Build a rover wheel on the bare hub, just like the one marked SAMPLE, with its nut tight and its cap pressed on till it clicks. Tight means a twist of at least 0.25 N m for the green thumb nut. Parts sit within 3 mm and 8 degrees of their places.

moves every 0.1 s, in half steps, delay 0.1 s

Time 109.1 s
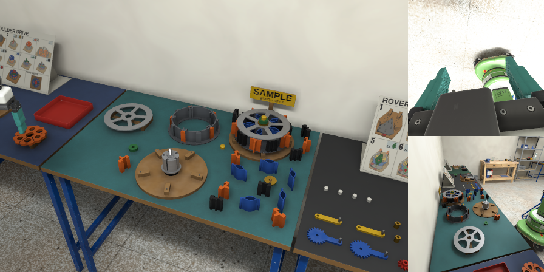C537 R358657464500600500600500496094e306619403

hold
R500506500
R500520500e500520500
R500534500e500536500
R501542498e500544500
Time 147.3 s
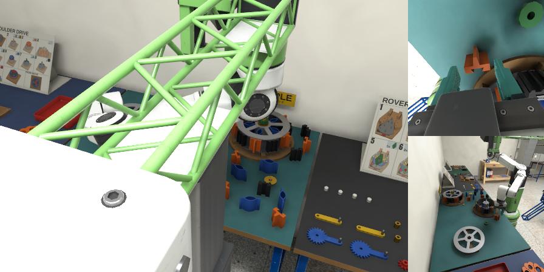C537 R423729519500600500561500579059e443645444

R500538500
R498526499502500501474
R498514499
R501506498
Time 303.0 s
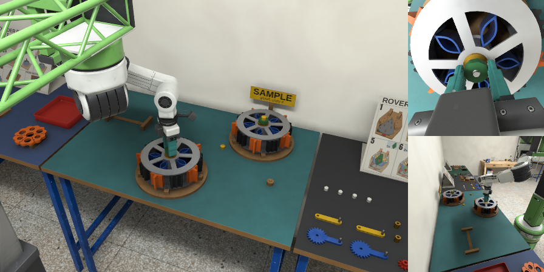C537 R470717513500600500457500590038e395627526

hold
hold
R500500500500484500500
R500500500500444500500
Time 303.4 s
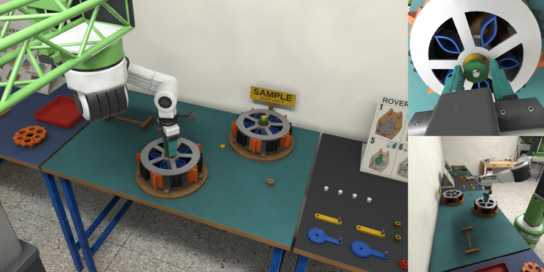C537 R470717513500600500456500590044e395628525

R500502500500410500500
R498502499500396500500
R499500497500394500500
R500498500500394500500
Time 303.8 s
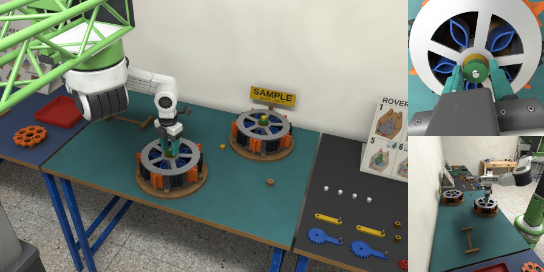C537 R470717513500600500411500545044e391637521

R500500500500394500500
R500500500499394502500
R501500498499396502500
R501500498502396501500
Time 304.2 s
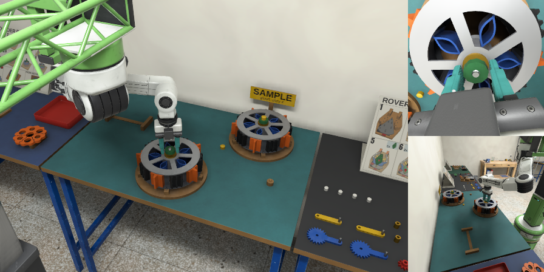C537 R470717513500600499402500479044e389645517

R500500500502394501500
R500500500500394500500
R500500500500394500500
R500498500502396501500
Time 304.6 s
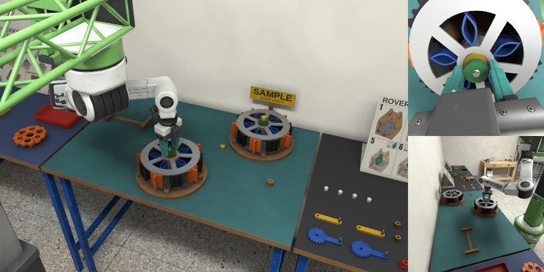C537 R470717513500600499453500412044e387659508

R500500500499396502500
R500500500499394502500e506532480
R500500500500394500500e503508495
R500500500502396501500e501502498
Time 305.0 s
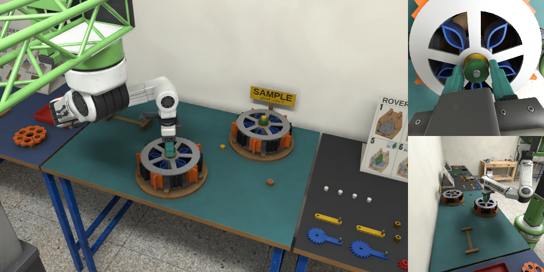C537 R470717513500600499528499404044e388667504

R501500498500394500500e501504498
R501500498500394500500e501498503
R498500499500394500500e499496502
R500498500500394500500e500500500
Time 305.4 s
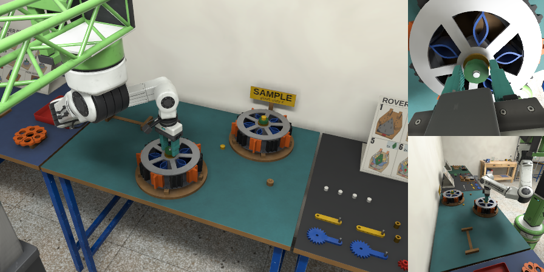C537 R470717513500600500587500451044e388667504

R500498500500394500500e501502498
R500500500500396500500e502498501
R500500500500396500500e499496502
R500500500500394500500e500500500
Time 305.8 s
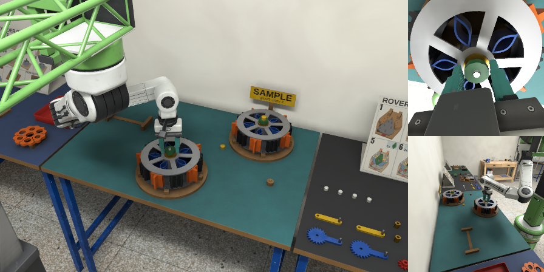C537 R470717513500600500597500525044e388667504

R501500498500410500500e499494504
R501500498500450500500
hold
hold
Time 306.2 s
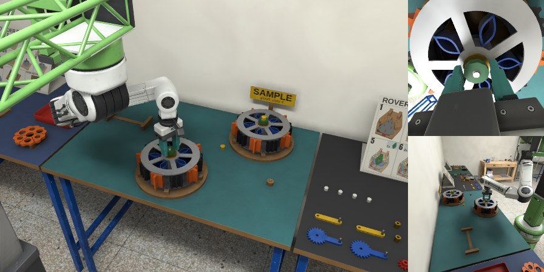C537 R470717513500600500572500569044e389666504

R500498500500500500487
hold
hold
hold
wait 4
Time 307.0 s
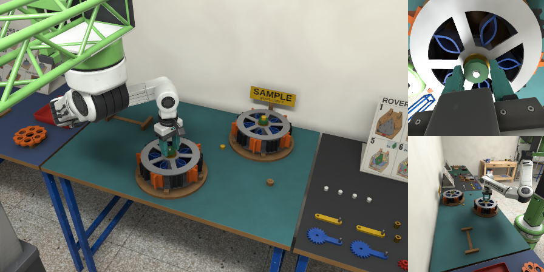C537 R470717513500600500572500569043e389666504

hold
hold
R500500500500516500500
R500500500500558500500e492462526
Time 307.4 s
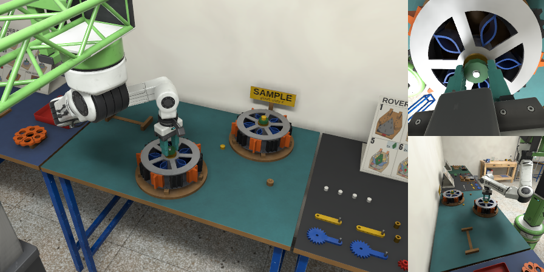C537 R470717513500600500575500566038e388666504

R500500500500594500490
R500500500500608500500
R500500500500610500500
R500500500500610500500e502438537
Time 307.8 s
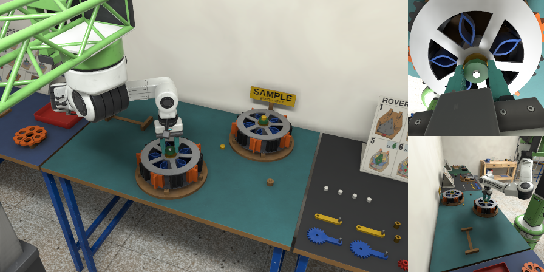C537 R470717513500600500600500499038e388654512

R500500500500610500500
R500500500500610500500
R500500500500610500500
R500500500500610500500e513444528
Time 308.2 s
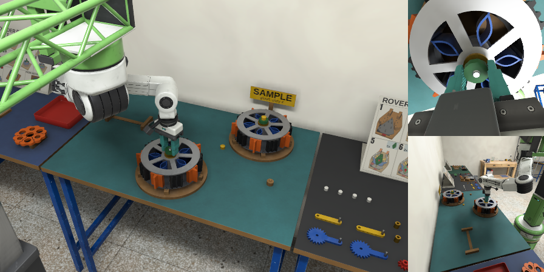C537 R470717513500600500569500428038e390642519

R500500500500610500500
R500500500500610500500
R500500500500610500500
R500500500500610500500
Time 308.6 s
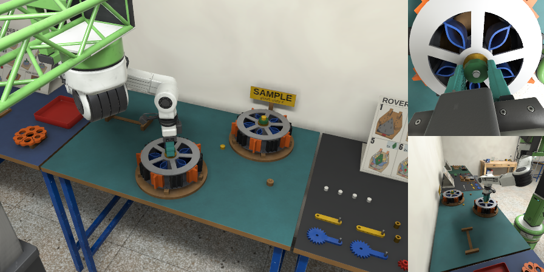C537 R470717513500600500496500400038e393632524

R500500500500610500500e509482508
R500500500500610500500e502490504
R500500500499610502500e499500502
R500500500499610502500e496504499
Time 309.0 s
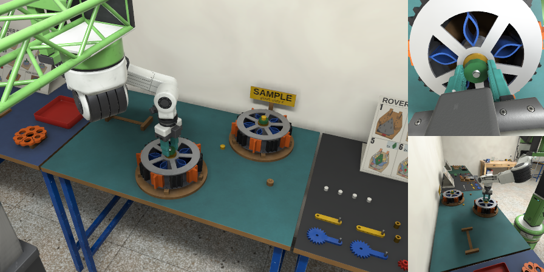C537 R470717513500600500425500434038e394628525

R500500500500610500500e500500500
R500500500500610500500e500500500
R500500500499610502500e503500502
R500500500500610500500e502498501
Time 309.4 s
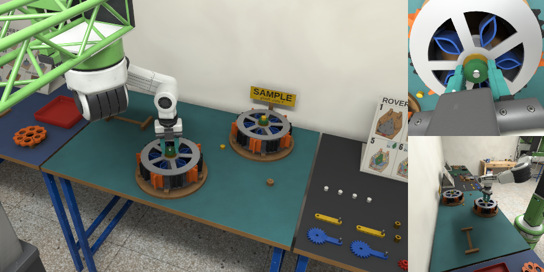C537 R470718513500600500400500508038e394629525

R500500500500610500500e502498501
R500500500500610500500e498504499
R500500500500610500500e501494503
R500500500500610500500e507492504
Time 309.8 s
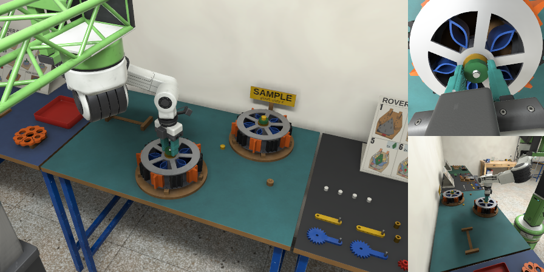C537 R470718513500600500437500577038e395628525

R500500500500594500500e500500500
R500500500500554500500
hold
hold
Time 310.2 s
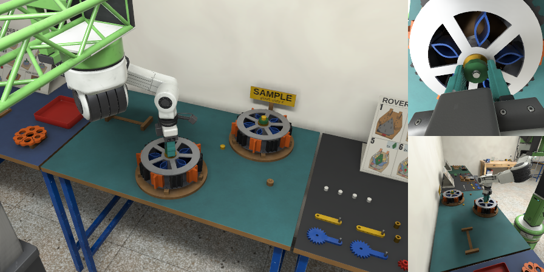C537 R470718513500600500476500597038e395628525

R500500500500500500510
R500500500500500500506
hold
hold
R498500499500496500500
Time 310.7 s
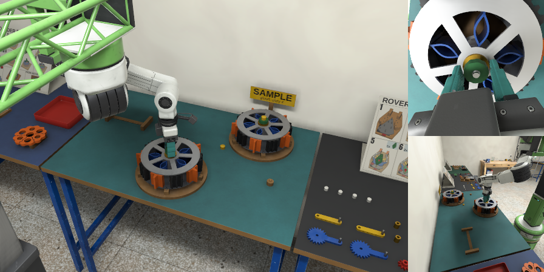C537 R470718513500600500476500597044e395628525

R498500499500464500500
R500498500500422500500
R500498500500396500500
R500500500500390500500
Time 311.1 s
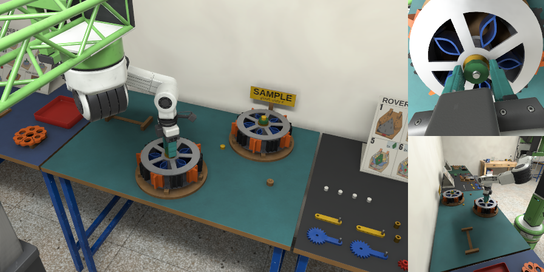C537 R470718513500600499442500581044e392634523

R501500498502390501500
R501500498502390501500
R500498500500390500500
R500500500500390500500
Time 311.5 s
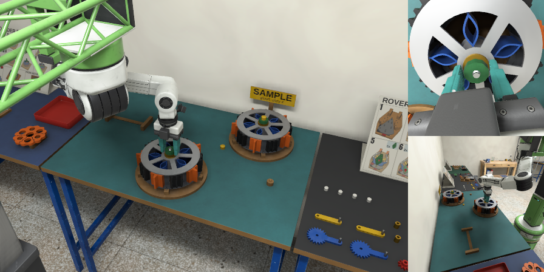C537 R470718513500600500401500514044e389645517

R500500500499390502500
R500500500502390501500
R500500500502390501500
R501500498500390500500
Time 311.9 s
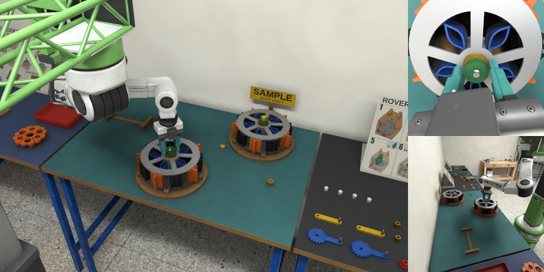C537 R470718513500600500421500438044e388656510

R500500500500390500500
R500500500499390502500
R500500500499390502500e507534478
R500500500502390501500e502508497
